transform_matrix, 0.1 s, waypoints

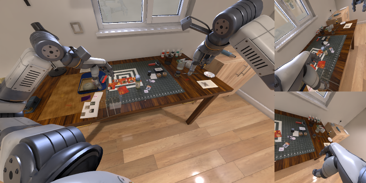R 553 17 335, 0 7 -100, 100 0 0, 34, tips 16 13 126, 16 79 127, 6 44 73, -10 40 65, -21 39 58. L 327 345 289, 8 -16 -98, -99 -11 -7, 75, tips 15 -2 124, 21 -92 126, 4 -92 125, -12 -92 122, -28 -94 107. Camera 109 42 562, 60 36 -71, 52 -86 0
right matrix: 0.001 1.000 -0.003 0.553 0.997 0.000 0.074 0.017 0.074 -0.003 -0.997 0.335; gripper: 0.034; thumb: 0.016 0.013 0.126; index: 0.016 0.079 0.127; middle: 0.006 0.044 0.073; ring: -0.010 0.040 0.065; little: -0.021 0.039 0.058
left matrix: 0.100 -0.992 0.083 0.327 -0.981 -0.112 -0.157 0.345 0.165 -0.066 -0.984 0.289; gripper: 0.075; thumb: 0.015 -0.002 0.124; index: 0.021 -0.092 0.126; middle: 0.004 -0.092 0.125; ring: -0.012 -0.092 0.122; little: -0.028 -0.094 0.107

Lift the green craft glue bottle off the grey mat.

right matrix: 0.000 1.000 -0.002 0.557 0.997 0.000 0.083 0.031 0.083 -0.002 -0.997 0.315; gripper: 0.032; thumb: 0.015 0.005 0.125; index: 0.015 0.087 0.126; middle: 0.006 0.044 0.075; ring: -0.010 0.041 0.066; little: -0.021 0.040 0.060
left matrix: 0.162 -0.974 0.158 0.358 -0.945 -0.199 -0.260 0.352 0.285 -0.107 -0.953 0.269; gripper: 0.063; thumb: 0.015 -0.008 0.124; index: 0.021 -0.091 0.125; middle: 0.004 -0.089 0.125; ring: -0.013 -0.092 0.122; little: -0.027 -0.094 0.108
